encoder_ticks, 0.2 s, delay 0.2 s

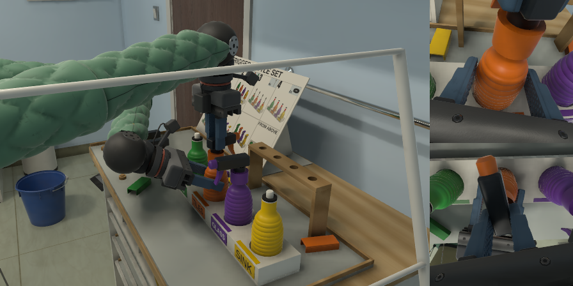R joints 102 40 -93 91 -81 94 21, 848 -194 181, 0 0 -100, 51 -86 0, 21. L joints 84 9 -92 98 18 -95 -85, 844 -194 91, 91 10 -41, 11 -99 0, 57. Torso joints 569. Base. Camera 751 -969 498, 11 92 -38, 99 -12 0
3214,2501,988,3089,1129,3120,2291,21,3004,2145,1004,3165,2248,967,1075,57,569,0,0,2048

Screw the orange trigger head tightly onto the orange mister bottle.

3231,2500,956,3090,1142,3099,2857,0,3005,2144,1004,3165,2249,966,1075,47,569,0,0,2048
